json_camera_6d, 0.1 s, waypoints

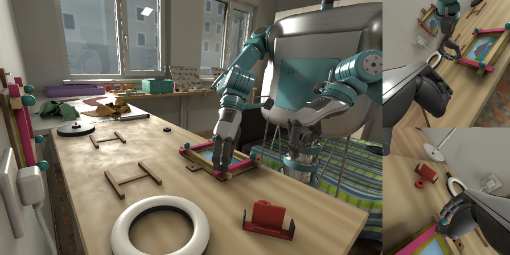R 85 91 494, -3 95 30, -49 25 -84, 23, tips 16 27 124, 23 63 125, 7 66 125. L 250 61 464, -5 95 30, 94 -5 33, 0, tips 21 -44 80, 17 -48 125, 6 -44 74. Base. Camera 275, 4 -95 -30
{"right": {"position": [0.085, 0.091, 0.494], "rotation": [0.871, 0.175, -0.458, -0.489, 0.246, -0.837], "gripper": 0.023, "thumb": [0.016, 0.027, 0.124], "index": [0.023, 0.063, 0.125], "middle": [0.007, 0.066, 0.125]}, "left": {"position": [0.250, 0.061, 0.464], "rotation": [-0.324, -0.302, 0.896, 0.944, -0.048, 0.325], "gripper": 0.000, "thumb": [0.021, -0.044, 0.080], "index": [0.017, -0.048, 0.125], "middle": [0.006, -0.044, 0.074]}, "base": [0.000, 0.000, 0.000]}

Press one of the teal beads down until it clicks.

{"right": {"position": [0.066, 0.067, 0.505], "rotation": [0.874, 0.177, -0.453, -0.485, 0.245, -0.840], "gripper": 0.027, "thumb": [0.016, 0.026, 0.124], "index": [0.023, 0.067, 0.125], "middle": [0.007, 0.067, 0.125]}, "left": {"position": [0.233, 0.058, 0.487], "rotation": [-0.205, -0.317, 0.926, 0.970, 0.058, 0.235], "gripper": 0.000, "thumb": [0.021, -0.044, 0.081], "index": [0.017, -0.048, 0.125], "middle": [0.006, -0.044, 0.074]}, "base": [0.000, 0.000, 0.000]}
